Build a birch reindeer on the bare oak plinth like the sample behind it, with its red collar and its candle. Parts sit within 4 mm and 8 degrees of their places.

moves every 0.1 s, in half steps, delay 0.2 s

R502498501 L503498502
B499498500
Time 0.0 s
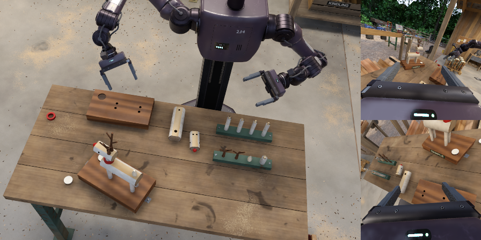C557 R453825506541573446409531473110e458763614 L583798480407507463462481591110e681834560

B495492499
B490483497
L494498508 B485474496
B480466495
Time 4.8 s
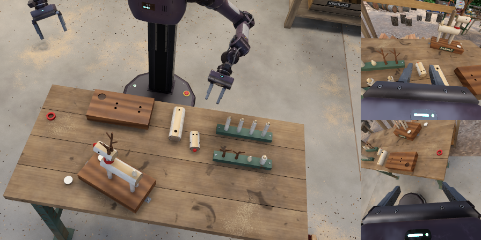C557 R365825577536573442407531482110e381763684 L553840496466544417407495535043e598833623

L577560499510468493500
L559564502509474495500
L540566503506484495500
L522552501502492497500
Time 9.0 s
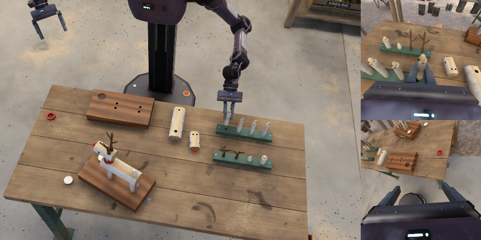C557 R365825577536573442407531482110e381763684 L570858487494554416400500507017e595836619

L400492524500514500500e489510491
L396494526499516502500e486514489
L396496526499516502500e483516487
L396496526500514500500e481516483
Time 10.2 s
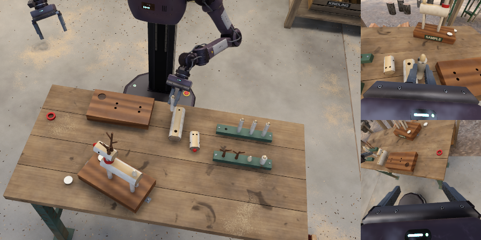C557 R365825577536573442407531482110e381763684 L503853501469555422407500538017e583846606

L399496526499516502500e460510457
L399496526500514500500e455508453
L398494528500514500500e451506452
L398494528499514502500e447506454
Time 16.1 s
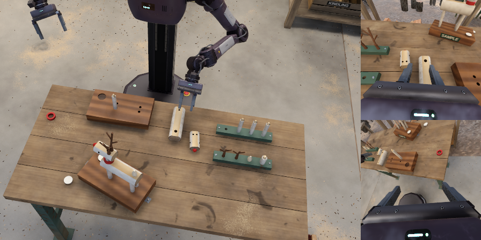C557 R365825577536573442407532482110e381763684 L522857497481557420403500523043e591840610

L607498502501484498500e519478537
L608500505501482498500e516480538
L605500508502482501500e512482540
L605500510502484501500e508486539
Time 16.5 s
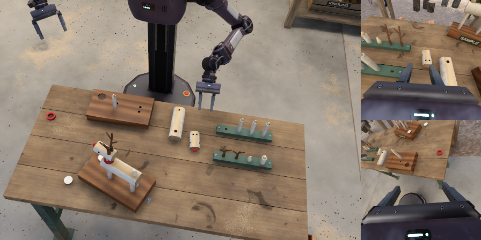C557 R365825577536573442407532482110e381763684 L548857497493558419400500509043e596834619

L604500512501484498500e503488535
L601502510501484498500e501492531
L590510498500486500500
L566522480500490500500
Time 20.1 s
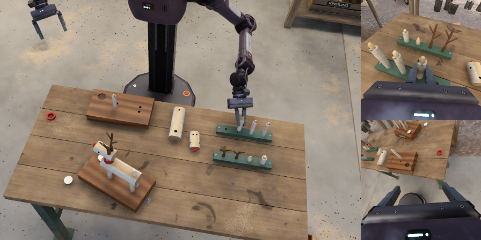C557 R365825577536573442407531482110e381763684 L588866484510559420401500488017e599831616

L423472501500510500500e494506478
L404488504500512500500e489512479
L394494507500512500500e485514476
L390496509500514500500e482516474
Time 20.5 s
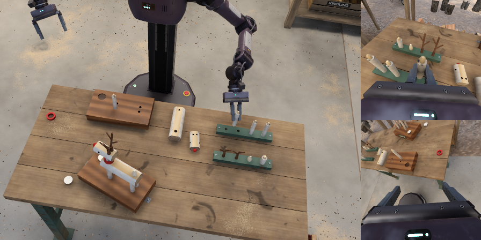C557 R365825577536573442407531482110e381763684 L578856484506559419400500492017e599832612

L389494510500514500500e478518473
L389496513500514500500e476520472
L392496515499514502500e475520473
L393496518499514502500e474520472
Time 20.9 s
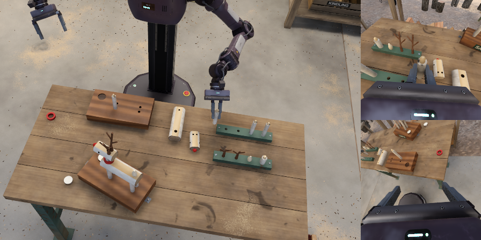C557 R365825577536573442407531482110e381763684 L554855485499559419400501502017e595835606

L393496521500512500500e472516471
L393496524500512500500e470514470
L396496526500514500500e473512466
L396496531499514502500e474510465
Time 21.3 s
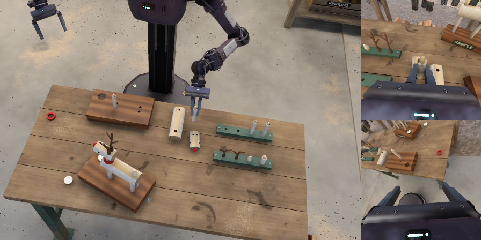C557 R365825577536573442407531482110e381763684 L529854488491559420401501512017e589839600

L394494532499514502500
L396496534500514500500
L399496536500514500500
L398496540502514501500
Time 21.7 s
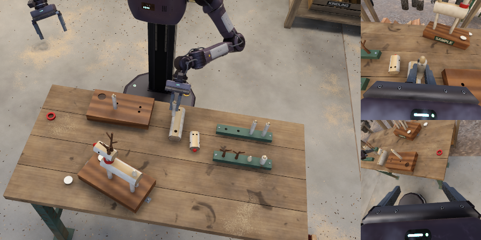C557 R365825577536573442407531482110e381763684 L505853494482559421402500522017e584841592

L399496543502514501500
L400496544499512502500
L403496547499512502500
L403498551500514500500
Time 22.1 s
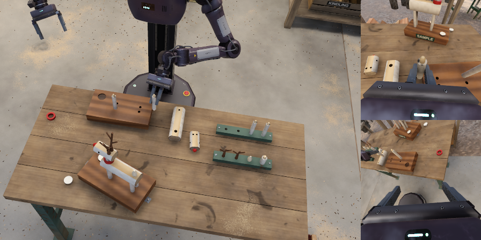C557 R365825577536573442407531482110e381763684 L482853502475559424405500532017e577840580

L403496554500514500500
L406496554500514500500e433498466
L409500549502512501500
L420512525502510501500
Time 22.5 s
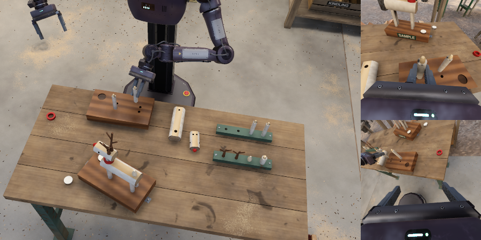C557 R365825577536573442407531482110e381763684 L460852512468559426409501541017e566836567

L434520500500508500500
L460522487
L481518483
L495508491
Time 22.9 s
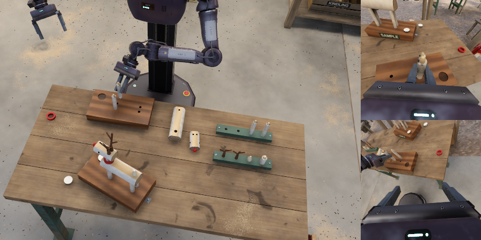C557 R365825577536573442407532482110e381763684 L442854517462559429412501547017e552836563

L501500498
hold
hold
hold
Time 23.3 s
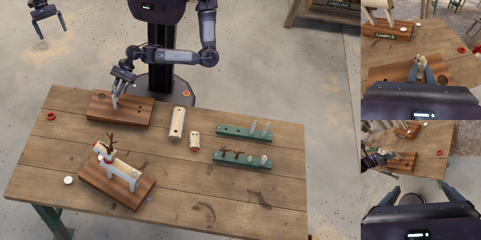C557 R365825577536573442407531482110e381763684 L439857515462559429412500548017e549836562

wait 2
L504500501
hold
L503498502
hold
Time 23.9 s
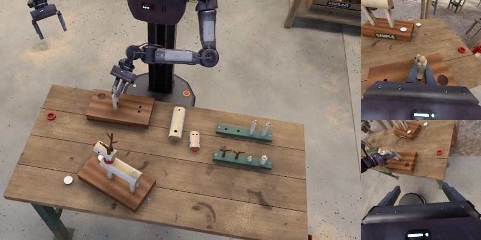C557 R365825577536573442407532482110e381763684 L439857515462559429412500548017e550836562

hold
L502508504499500502500
L501520506
L502524504
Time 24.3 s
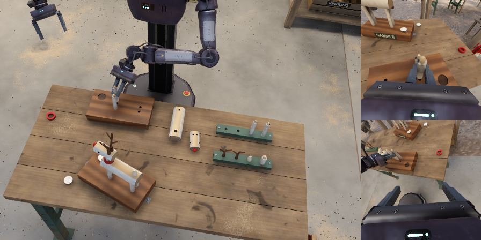C557 R365825577536573442407532482110e381763684 L439857515461559429412500548017e550836562

L502522501
L502520501
L503516502
L503508502
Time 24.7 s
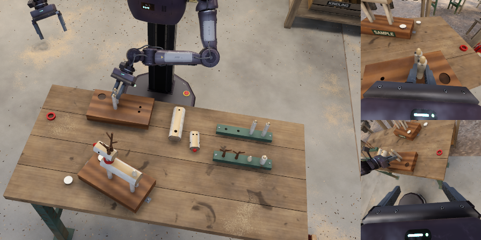C557 R365825577536573442407531482110e381763684 L439863515461559429412500548017e550835561

hold
hold
L502500501500500500518
hold
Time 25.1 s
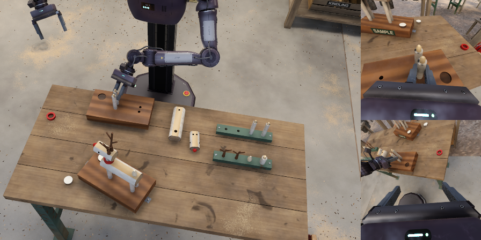C557 R365825577536573442407531482110e381763684 L439864515461558429412500548017e551835561

hold
hold
hold
hold
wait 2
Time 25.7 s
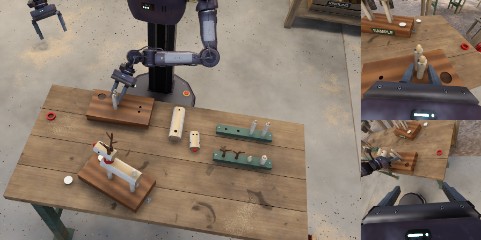C557 R365825577536573442407532482110e381763684 L439865515461559429412500548035e551835561

hold
L509488515
L518478529500500500508
L533468536
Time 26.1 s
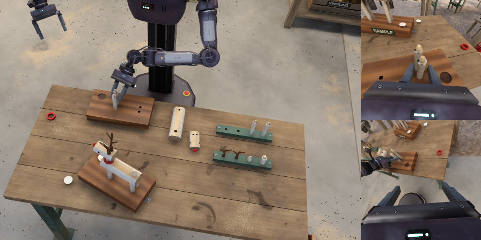C557 R365825577536573442407532482110e381763684 L439864516461559429412500548035e551835561

L547464534500498500500
L566472513500494500500
L581486487499490502500e563498520
L593496468499490502500e572500530
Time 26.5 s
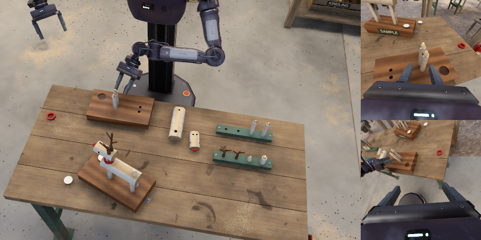C557 R365825577536573442407532482110e381763684 L447857522462559428412500547043e557833561

L600500461500488500500
L603500461500488500500
L601502464499488502500
L602500465497488500500
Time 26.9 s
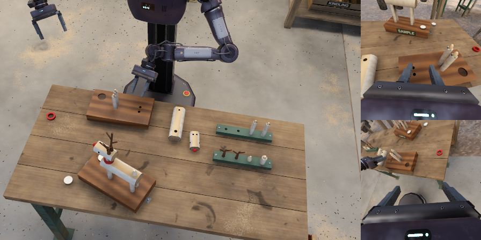C557 R365825577536573442407532482110e381763684 L468857515468558425408500539043e573832567

L604500466498488499500
L606500470500488500500e559484555
L606500473499486502500e558474552
L606500473497486500500
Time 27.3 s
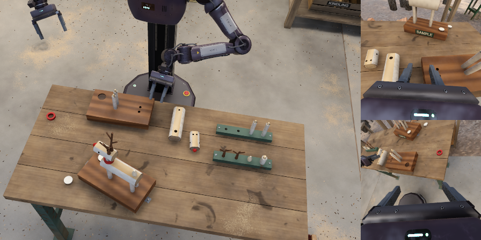C557 R365825577536573442407532482110e381763684 L487857509474558423405500532043e588829578

L607502476498488499500
L607502479500488500500
L607500482499488502500
L609500483497488500500
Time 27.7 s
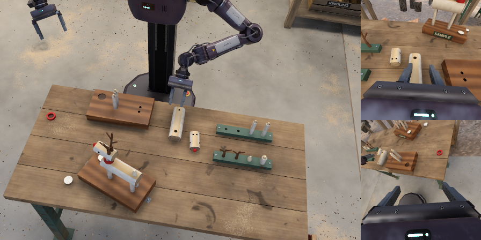C557 R365825577536573442407532482110e381763684 L514858502482557420402500522043e601821589

L608500485498488499500
L608500487500486500500
L609502490500486500500
L609500493497488500500
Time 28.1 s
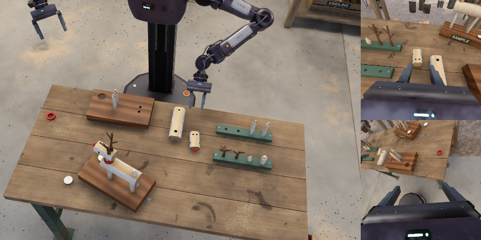C557 R365825577536573442407531482110e381763684 L537858499489556418401500513043e612804596

L609500496497488500500
L610500499500488500500
L608500500500488500500
L609502503498488499500
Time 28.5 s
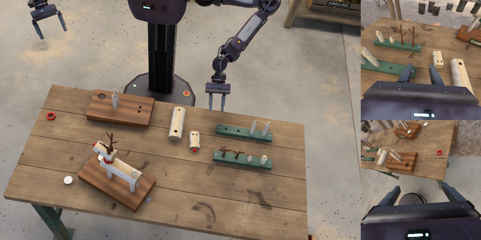C557 R365825577536573442407531482110e381763684 L561858497497555417400499503043e615783600

L609502506498488499500
L608502505498488499500
L603504501498488499500
L582516485500490500500
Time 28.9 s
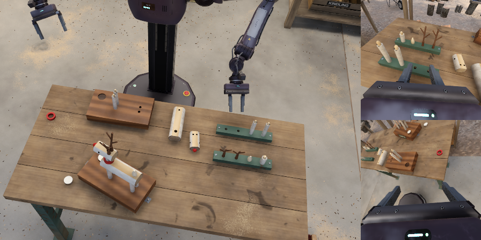C557 R365825577536573442407531482110e381763684 L586859498505555416400500494043e614768602

L557524468500494500500
L532524469
L513516477
L503508490
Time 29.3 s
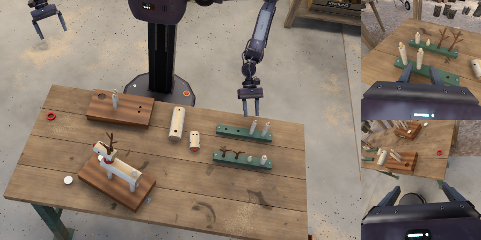C557 R365825577536573442407531482110e381763684 L601862494509555417401500489043e614769602

hold
hold
hold
hold
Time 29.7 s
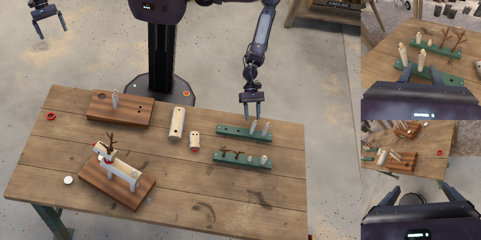C557 R365825577536573442407531482110e381763684 L602865491509555417401500489043e615773601

hold
L499498502
L497498500
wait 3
L502506491
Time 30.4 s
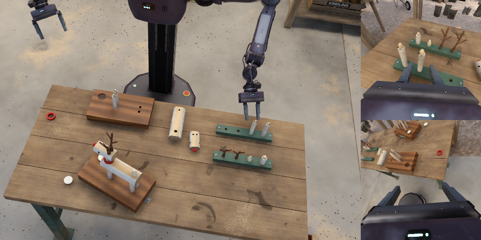C557 R365825577536573442407531482110e381763684 L602864491509555417401500489043e615774601

L503512480
L505518471
L506520466500498500500
L504518472
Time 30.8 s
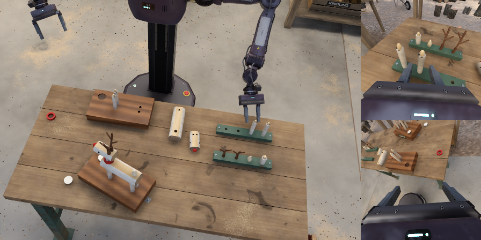C557 R365825577536573442407531482110e381763684 L602866488509555417401500489043e615777601

L502510481
L500504493
hold
hold
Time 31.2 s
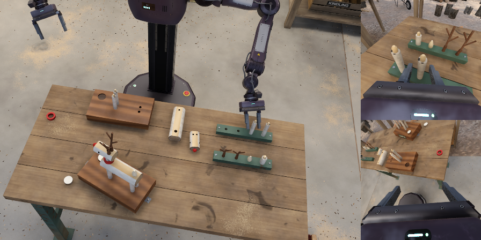C557 R365825577536573442407531482110e381763684 L603870482510555417401500488043e615787600

L500498503499500502466
hold
hold
hold
hold
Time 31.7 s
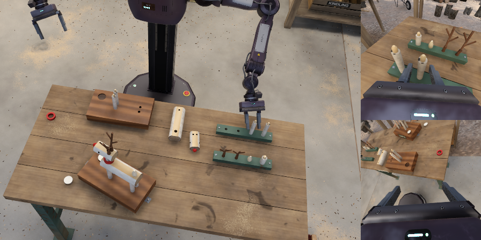C557 R365825577536573442407531482110e381763684 L603870482510554417401499488041e615788600

hold
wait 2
L499480502
L499460502
L495442504500502500500
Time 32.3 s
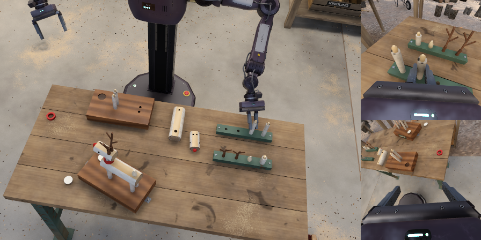C557 R365825577536573442407531482110e381763684 L603870482510554417401499488017e615788600

L482436507501504498500
L456448511500508500500
L429468516500512500500
L409484520498516499500
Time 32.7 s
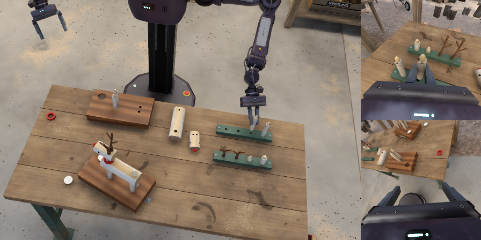C557 R365825577536573442407531482110e381763684 L602859482509555417401500489017e615778601

L399492523500518500500
L395496525500518500500
L395494525500518500500
L394496527499518502500
